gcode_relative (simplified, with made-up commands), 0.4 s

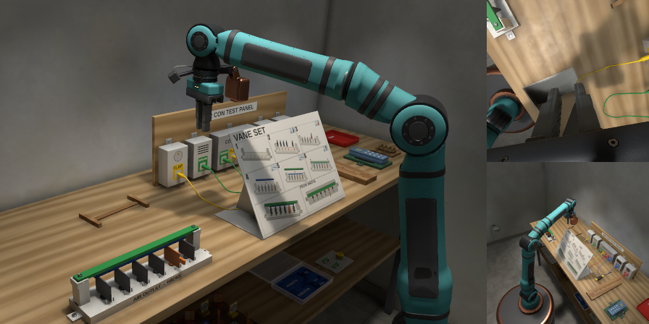R 633 292 284, -1 2 -100, 99 -10 -1, 18. Base. Camera -306 1039 649, 67 -65 -36, -67 -74 6

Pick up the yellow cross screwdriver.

G91 G1 X42.3 Y-108.6 Z20.3 A1.0 B-0.7 C21.0 S17.6
